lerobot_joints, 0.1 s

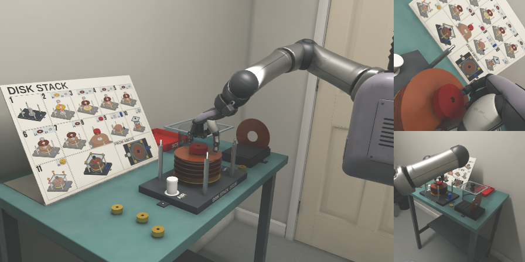R joints 112 28 70 116 65 70 -89, 475 30 116, 0 1 -100, 100 7 0, 42, tips 13 2 105, 11 76 105, 5 37 62, -8 34 55. Torso joints 767. Base. Camera 48 738 388, 52 -81 -27, -84 -55 5
{"j1.pos": 111.9, "j2.pos": 27.9, "j3.pos": 70.2, "j4.pos": 115.9, "j5.pos": 65.2, "j6.pos": 70.1, "j7.pos": -89.0, "grip.pos": 52, "thumb_x.pos": 12.6, "thumb_y.pos": 2.0, "thumb_z.pos": 104.7, "index_x.pos": 10.8, "index_y.pos": 76.4, "index_z.pos": 105.1, "middle_x.pos": 5.1, "middle_y.pos": 36.6, "middle_z.pos": 62.4, "ring_x.pos": -8.3, "ring_y.pos": 33.6, "ring_z.pos": 55.2, "t1.pos": 766.7, "forward.pos": 0.0, "left.pos": 0.0, "turn_left.pos": 0.0}

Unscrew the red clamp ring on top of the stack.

{"j1.pos": 111.3, "j2.pos": 26.2, "j3.pos": 70.7, "j4.pos": 113.4, "j5.pos": 65.5, "j6.pos": 69.8, "j7.pos": -89.8, "grip.pos": 52, "thumb_x.pos": 12.6, "thumb_y.pos": 1.9, "thumb_z.pos": 104.7, "index_x.pos": 11.0, "index_y.pos": 77.4, "index_z.pos": 104.7, "middle_x.pos": 5.1, "middle_y.pos": 36.3, "middle_z.pos": 61.7, "ring_x.pos": -8.3, "ring_y.pos": 33.6, "ring_z.pos": 55.3, "t1.pos": 766.4, "forward.pos": 0.1, "left.pos": 0.2, "turn_left.pos": 0.0}
